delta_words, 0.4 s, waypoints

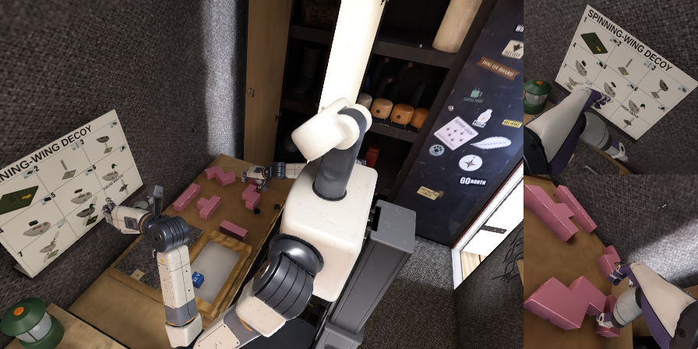R 16 997 1102, -9 94 32, -89 -22 40, 65, tips 15 7 124, 24 87 125, 6 87 125, -10 40 66, -21 39 59. L -330 620 588, -25 36 90, 96 3 26, 96, tips 15 12 123, 21 -106 124, 4 -106 125, -13 -107 122, -28 -104 102. Base. Camera 1841, 4 65 76, 100 -7 0

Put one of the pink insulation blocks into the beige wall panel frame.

R down 25 near 1 tipaway 0 close 10t500505500i500495500m500495500r500500500l500500500 L right 0 B500500500
